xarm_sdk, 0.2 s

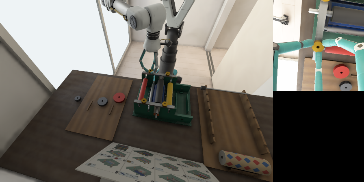R 568 36 152, 1 0 -100, 99 -11 1, 20, tips 0 -18 198, 14 8 198, -13 8 198. Base. Camera 1083 241 644, -54 -32 -77, -47 88 -4
arm.set_servo_cartesian([567.9, 35.7, 152.0, 179.6, 0.1, 83.9])
arm.set_gripper_position(96)
arm.move_thumb(0.0, -17.6, 198.4)
arm.move_index(14.1, 7.6, 198.1)
arm.move_middle(-13.1, 7.9, 198.2)
base.move(0.0, 0.0, 0.0)

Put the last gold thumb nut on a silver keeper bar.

arm.set_servo_cartesian([568.3, 36.1, 152.0, 179.7, 0.1, 47.1])
arm.set_gripper_position(24)
arm.move_thumb(0.0, -5.4, 194.8)
arm.move_index(-4.8, -1.2, 191.1)
arm.move_middle(4.4, -2.5, 191.1)
base.move(-0.2, 0.1, 0.0)
